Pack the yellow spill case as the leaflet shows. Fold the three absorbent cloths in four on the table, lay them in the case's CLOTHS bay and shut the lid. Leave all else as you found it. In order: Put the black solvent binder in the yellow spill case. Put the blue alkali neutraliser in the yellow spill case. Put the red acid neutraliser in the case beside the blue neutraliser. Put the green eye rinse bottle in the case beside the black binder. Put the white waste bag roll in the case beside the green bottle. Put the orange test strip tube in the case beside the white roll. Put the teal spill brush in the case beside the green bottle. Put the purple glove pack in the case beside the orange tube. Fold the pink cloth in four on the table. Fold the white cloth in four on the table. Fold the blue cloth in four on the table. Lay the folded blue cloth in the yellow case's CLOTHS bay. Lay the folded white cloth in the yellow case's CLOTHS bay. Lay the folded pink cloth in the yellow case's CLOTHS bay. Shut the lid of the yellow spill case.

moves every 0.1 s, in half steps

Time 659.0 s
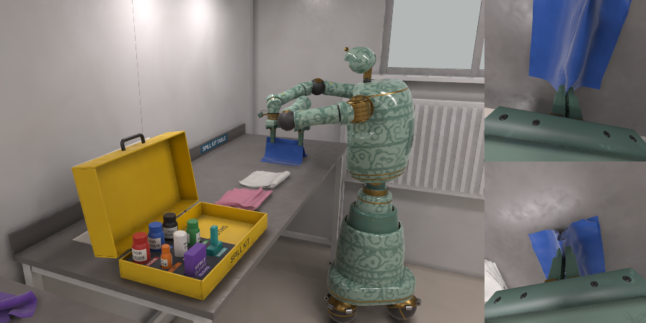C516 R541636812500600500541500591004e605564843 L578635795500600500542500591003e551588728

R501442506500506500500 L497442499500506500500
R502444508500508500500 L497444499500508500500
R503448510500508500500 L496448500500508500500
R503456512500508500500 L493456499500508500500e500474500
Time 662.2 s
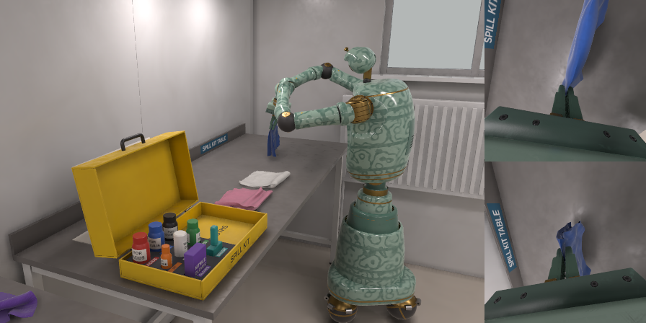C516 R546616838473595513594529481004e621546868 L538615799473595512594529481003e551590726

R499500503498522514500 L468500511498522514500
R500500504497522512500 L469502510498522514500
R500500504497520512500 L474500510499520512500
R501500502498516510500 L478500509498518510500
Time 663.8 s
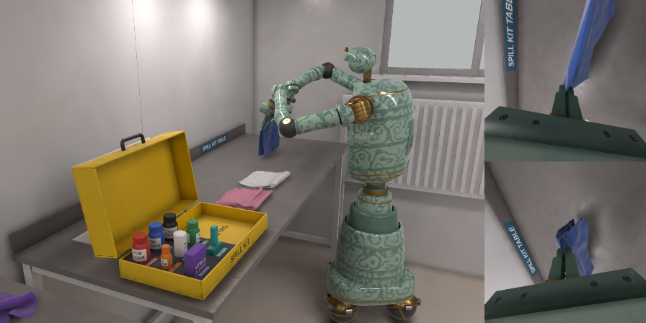C516 R546616839464591518582540460004e623545870 L528616803463591518582541460003e553598729

R496504502 L496506502
R493512504 L493514504
R496516502 L496520502
R505516497501500502500 L505518497500502500500
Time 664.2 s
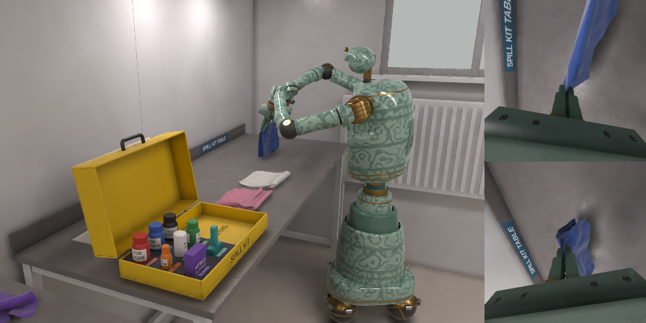C516 R545618840464592518582540460004e622547869 L527618804463591518582541460003e554600729

R522514489 L522514489e505518487
R534510483501502502500 L532510484
R538508482501502502500 L538508482501500502500
R539508483 L540508481
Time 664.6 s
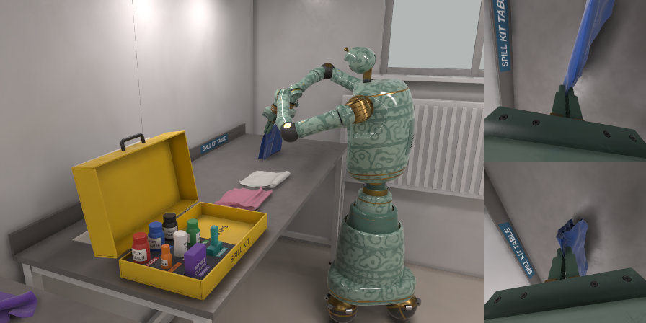C516 R551621837462591518581542460004e623546871 L533621801462591519581542459003e554603725

R539510483 L537510480
R538512482501500502500 L536512482500500500500
R536514482 L536514482501500502500
R536516482e501492497 L536518482e505514482
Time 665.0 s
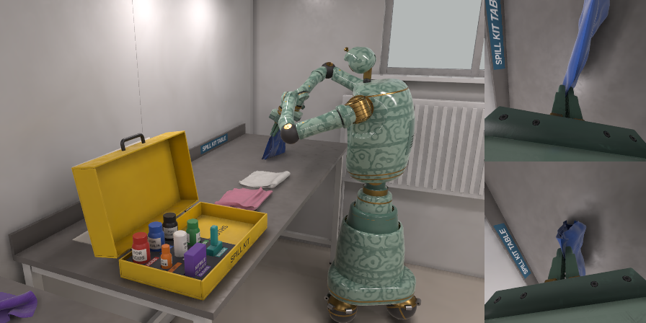C516 R559624833461590519581543460004e625545872 L541624797462590519581543460003e554603720

R534520483501500502500 L534520483501500502500
R532522484 L532522484
R531524485 L531524485
R531526485 L529528486498500501500
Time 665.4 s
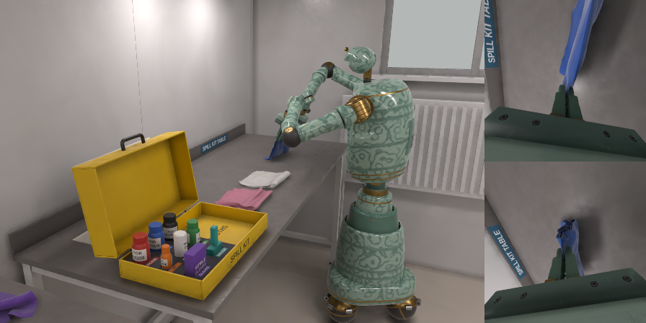C516 R566629830460590519581544460004e624545871 L548629793461590520581544460003e555606717

R529528486501500502500 L527528487499500503500
R527530487 L527530487501500502500
R527530487 L526530485
R527530487501502502500 L526530485501500502500e514528489
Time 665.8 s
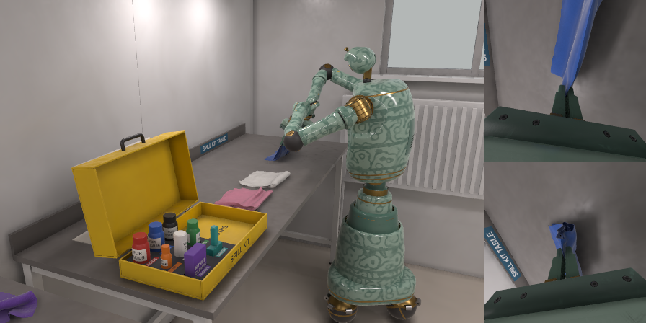C516 R572635827460589520580545461004e622548870 L554636790460589520580545460003e557611714

R527530487 L527530487
R527530487501500502500 L527530487
R527530487 L527530487
R527530487501500502500 L527530487499500503500
